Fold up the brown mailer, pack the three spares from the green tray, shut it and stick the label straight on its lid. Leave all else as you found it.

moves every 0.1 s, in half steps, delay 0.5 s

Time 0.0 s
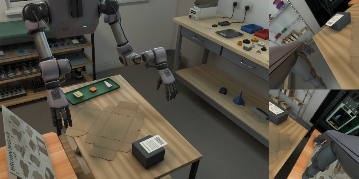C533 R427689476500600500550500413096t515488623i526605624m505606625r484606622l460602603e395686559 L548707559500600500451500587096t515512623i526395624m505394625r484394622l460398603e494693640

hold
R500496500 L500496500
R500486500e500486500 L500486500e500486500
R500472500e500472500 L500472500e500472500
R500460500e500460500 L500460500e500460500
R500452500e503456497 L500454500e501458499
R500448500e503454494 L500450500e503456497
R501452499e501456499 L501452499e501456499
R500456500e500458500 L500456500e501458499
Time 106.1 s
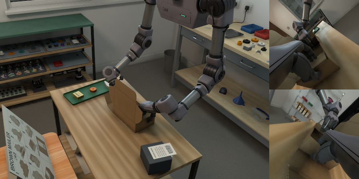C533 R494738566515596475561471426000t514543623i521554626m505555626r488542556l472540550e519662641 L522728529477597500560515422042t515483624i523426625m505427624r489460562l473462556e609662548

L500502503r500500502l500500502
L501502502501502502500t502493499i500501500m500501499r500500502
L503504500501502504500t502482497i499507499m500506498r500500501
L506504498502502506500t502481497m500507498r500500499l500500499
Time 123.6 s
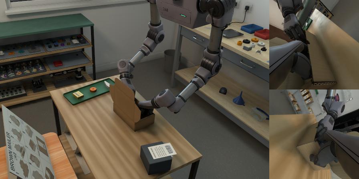C533 R495733571474586456562480424015t516538622i523570625m505567625r488541560l473538554e540658656 L519739541470594483563506423020t516465621i523426624m505434622r489459563l473462557e608660563

R500516493 Li500499502m500498501r500500501l500499500
R500518493t504520491i499487496 Lt500512503m500498501r500500503l500500501
R501520492 Lt500512502r500501503l500500502
R502520489t505520491i499487496m500485494r500501499 Li500498501r500501503l500501502
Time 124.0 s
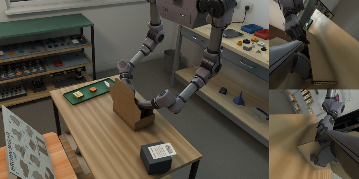C533 R495733571474586456562480424012t515540621i522568625m505566625r488542558l472539554e540658656 L519739541470594484563507423026t515468622i523426624m505428624r488459558l473462554e608660562

R502520489t505520490m500485493l500501499 Lt500511502i500497501l500501502
R503520488 Lm500499500r500500502l500500502
Rt506520490i499488496m500485494r500500499 Lt500511502r500500502l500500502
hold
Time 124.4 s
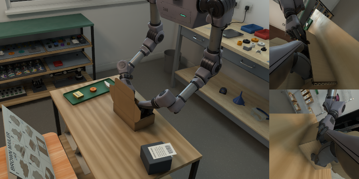C533 R495734571474586456562480424007t513543620i522566624m505565624r488542558l472539553e540658655 L519738541470594484563507423028t515469622i523427624m505425625r488459560l473461554e608660562

Rt506521490i499488496m500485494
Lr500500501
R505518486t506517493i499492498m500488495r500500498l500500499 Ll500500501
R505524486t505510497i500496499m500491497
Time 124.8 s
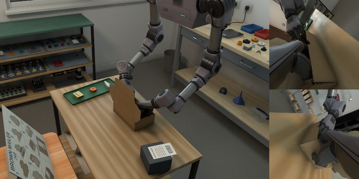C533 R495735572474586456562480424003t513545619i522563624m505563623r488543557l472540552e539658655 L519738541470594483563507423030t515471622i523428624m505425625r489459563l473462557e608660562

R505528486t504505500i500499500m500494499
R504530489t503502500i500501500m500497499
R503530490t503502500i500503501m500499500
R502528493t503502500i500504501
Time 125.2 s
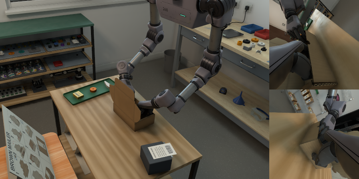C533 R495735572474586456562480424002t512545619i522562623m505562623r488543557l472540552e539659655 L519738541470594483563507423030t515471622i523428624m505424625r489459564l473462558e609660562

R502528493t502501500m500501500
R501530494t502501500i500502500
hold
Rt501503500i500499500m500499501r500500501
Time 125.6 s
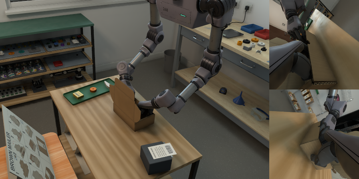C533 R495736571473585455563480425006t513540621i522562623m505561623r488543556l472540551e540659654 L519738541470594483563507423031t514472622i523426624m505424625r489459565l473462559e609660562

hold
R502500496500500500500i500499500 L502500496500500500500
Rt501504499m500499500
Ri500499500m500498499
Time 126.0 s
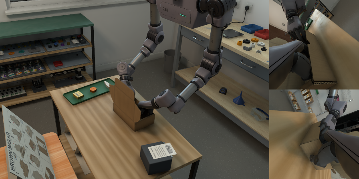C533 R495736570473585454563479425012t515537623i522566624m505561623r488543555l472540551e540659654 L519738541470594483563507423032t514472622i523426624m505424625r489459565l473462559e608660562

Rm500498499
hold
R500506500502500499500t500501500i500501500m500499500r500499501l500500501 L502512499497500500500t501505501i500499500r500501502l500500501
R502516499505502496500r500499502l500499502 L502526499496500498500t501506501
R502520499506502495500 L504532499495500496500r500500501
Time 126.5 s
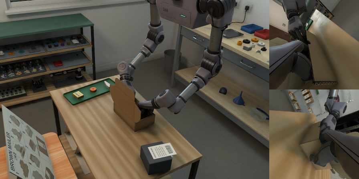C533 R495736570472584454563479425010t515538623i522565624m505561625r488543556l472540551e540659654 L519738540470594484563507423039t514478624i523425625m505424625r489459565l473462559e609661562

Rt500502500r500499502 L505534496t502507501
R500520500t501503499i500499500
Rm500498499r500500501 Lt502507502
Rt501503499 Li500497502
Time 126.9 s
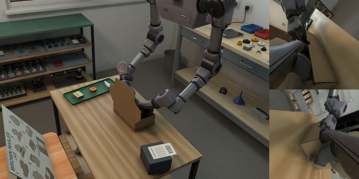C533 R495736570473585454563479425010t515538623i522564624m505561625r488543556l472540551e540659654 L519738540470594482564506423040t514479624i523424625m505424625r489460566l473462559e608660563

Rl500500499 Lt502508502 B500500499
R500520497503498498500 L508534497499500498500t503509501 B500502495
R501520494503496498500 L509534496499498498500t503510501i500496502 B501503491
R500520493506494498500 L512534493499496498500 B501505486
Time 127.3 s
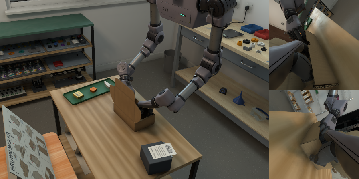C533 R495736570474585455562479424009t515538623i522564624m505561625r488542557l472539553e540659654 L519738540471594481564505423040t514480624i523425624m505424625r489460566l473462559e608660563

R501520492506492498500 L514534492498494497500i500494502 B501506483
R500520490504492499500 L515534490496494498500t504509501 B501506481
R500520490504494499500 L515534493496494498500t504510501i501493502 B501506481
R499520490506494498500 L515534493496494498500 B501506482
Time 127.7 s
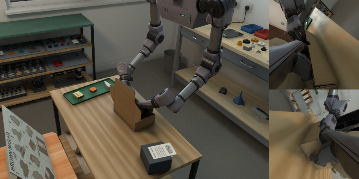C533 R495736570474585454562479425009t515538623i522564624m505561624r488542557l472539552e540659653 L519738541471594481564505423041t514481624i523426625m505424625r489460566l473462559e609660562

R501520492506494498500 L512534492497494497500t504511501i501492502 B500505484
R500520494 L512534492497496497500i501491502 B500504488
R500520497504498499500 B500502493
R501520499 Lt505512501i501490501
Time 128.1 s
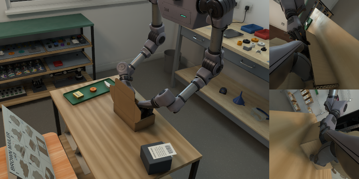C533 R495736570473585454562479425009t515538623i522564624m505561624r488543557l472539552e543660651 L519738541470594482564505423041t514481624i523427625m505424625r489460566l473462559e610660559

Li501490501
Li501489501
Lt505513501i501489501
Li501488501
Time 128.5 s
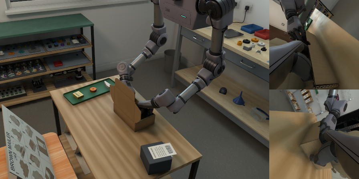C533 R495736570473585455562479424009t515538623i522564624m505561624r488543557l472539552e544660649 L519738541470594482563506423041t514481624i523426625m505424625r489460566l473462559e611659557

Lt505514502
Li501488502
Lt505515502i501487502
L506534497499500499500t505516501i501487501
L506536497t506517500
R501500499500500500500 L501500499500500500500i501486501
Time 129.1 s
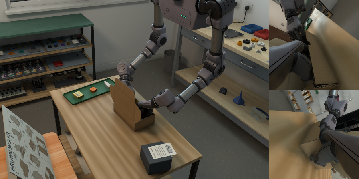C533 R495736570473585455562479424009t515538623i522564624m505561624r488543557l472539552e544660649 L519738540470594482563505423040t515480624i523426625m505424625r489460566l473462559e611659556

R501498499t500501500m500499500 Lt506518500
R501496499t500499500m500501500 Li500495500
Ri500501500 Lt498497500i499508499
R500498500t500499500i500502500 Lt497493500i499510499
Rt500498500m500501500 Lt496491500i499508499
